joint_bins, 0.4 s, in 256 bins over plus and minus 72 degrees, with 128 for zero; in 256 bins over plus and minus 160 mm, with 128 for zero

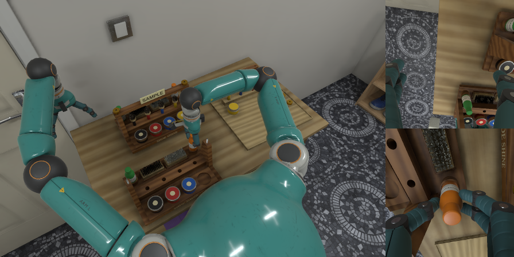R joints 111 61 -62 122 -81 99 -76, 412 -113 106, 1 -4 -100, 96 -28 2, 26, tips 0 -21 145, 12 21 146, -12 22 147. L joints 130 54 -76 51 -81 107 -63, 645 238 225, 0 0 -100, 0 -100 0, 126, tips 0 75 145, 12 -74 147, -12 -74 147. Torso joints 366. Base. Camera -68 218 924, 51 -35 -79, -58 -82 -1

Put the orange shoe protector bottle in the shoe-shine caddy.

126 127 127 129 125 127 128 21 128 124 129 128 132 129 128 131 129 128 128 128 128 128 128 128 255 128 128 128 128 128 128 128 128 128 128 128 128 128
